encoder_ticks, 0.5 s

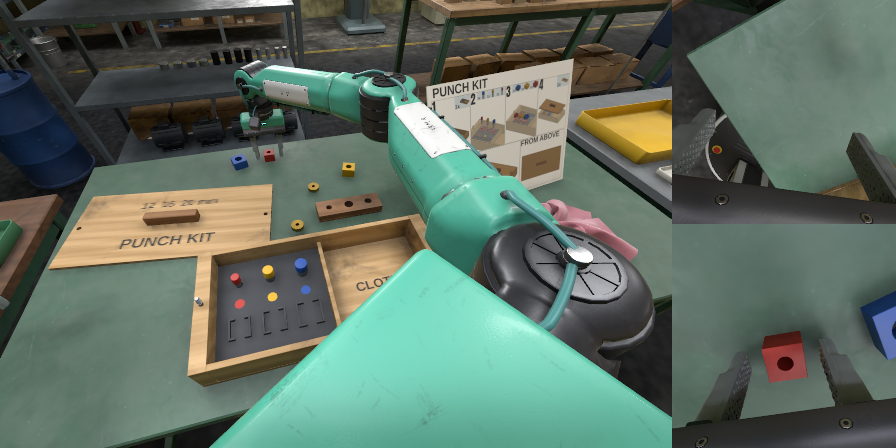R joints 86 36 -93 48 -88 84 -137, 771 -408 820, -1 0 -100, 51 86 0, 57. L joints 92 47 -79 114 97 -101 91, 519 205 978, -1 0 -100, 40 -92 0, 110. Torso joints 539. Base. Head -44 49. Camera 113 -54 1327, 47 -45 -75, -69 -73 0
3024,2454,987,2594,1042,3001,484,57,3097,2588,1153,3341,3149,896,3078,110,539,0,0,2048,1553,2603

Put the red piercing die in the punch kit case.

3023,2453,987,2590,1042,3001,483,17,3097,2588,1153,3341,3149,896,3078,110,539,0,0,2048,1554,2602
